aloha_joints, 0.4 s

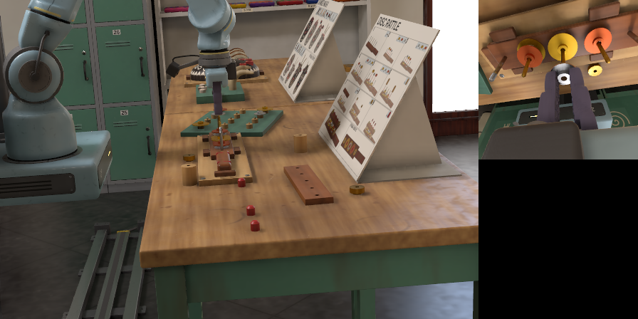R joints -15 23 -18 129 6 34 -23, 439 -1 99, 0 0 -100, 0 -100 0, 12. Torso joints 505. Base. Camera 392 -1677 405, 5 97 -25, 100 -7 -6
[-0.258, 0.409, -0.316, 2.250, 0.100, 0.595, -0.404, 0.16, 0.505, 0.000, 0.000, 0.000]

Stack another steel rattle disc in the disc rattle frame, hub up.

[-0.252, 0.422, -0.309, 2.251, 0.112, 0.579, -0.407, 0.00, 0.505, 0.000, 0.000, 0.000]
